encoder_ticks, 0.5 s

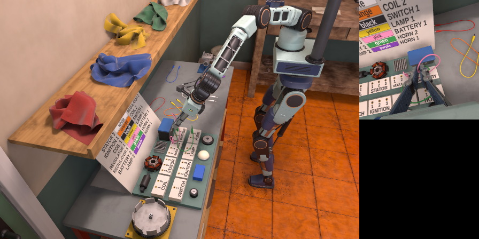R joints -54 69 12 54 -50 51 87, 508 569 912, 51 0 -86, 0 -100 0, 8. Torso joints 435. Base. Camera 243 1424 1721, 21 -72 -66, -97 -25 -3
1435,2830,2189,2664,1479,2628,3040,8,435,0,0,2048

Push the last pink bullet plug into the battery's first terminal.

1434,2852,2188,2660,1464,2611,3060,0,435,0,0,2048
